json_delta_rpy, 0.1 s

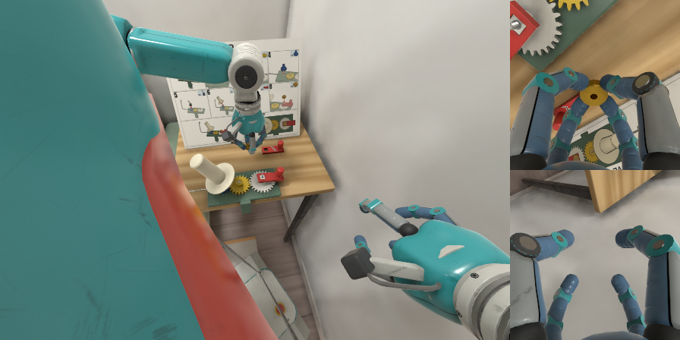R 316 11 954, 46 46 -76, 88 -12 46, 56, tips 0 -35 123, 34 0 123, 0 34 123, -34 0 123. L 315 355 841, 0 0 -100, -93 37 0, 19, tips 0 16 121, 17 0 121, 0 -17 122, -16 0 121. Base. Head 54 54. Camera 119 59 1206, 35 47 -81, 81 -59 0

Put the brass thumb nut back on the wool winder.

{"right": {"grip": 0.45}, "left": {"position": {"x": -3.9, "y": -20.6, "z": 2.6}, "rotation": {"roll": -0.1, "pitch": 0.0, "yaw": 5.3}, "grip": 0.03, "thumb": {"thumb_x": 0.0, "thumb_y": 3.0, "thumb_z": 3.0}, "index": {"index_x": 2.9, "index_y": 0.0, "index_z": 5.0}, "middle": {"middle_x": 0.0, "middle_y": -3.0, "middle_z": 5.0}, "ring": {"ring_x": -3.0, "ring_y": 0.0, "ring_z": 5.0}}}
